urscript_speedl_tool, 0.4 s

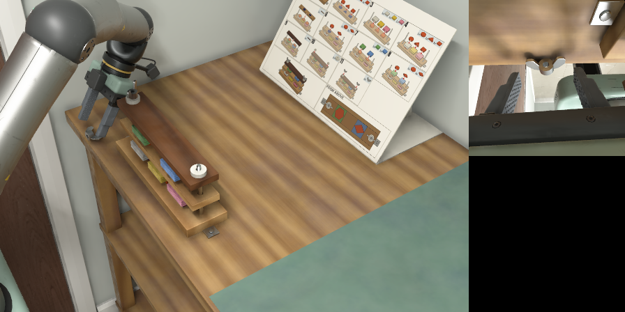R -301 804 1052, -44 83 -35, 63 0 -77, 65. Camera 1662, 0 65 76, 100 0 0

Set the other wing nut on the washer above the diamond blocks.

speedl(in_tool([0.026, 0.000, 0.038, 0.00, 0.00, 0.00]), a=5)
rq_move(105)
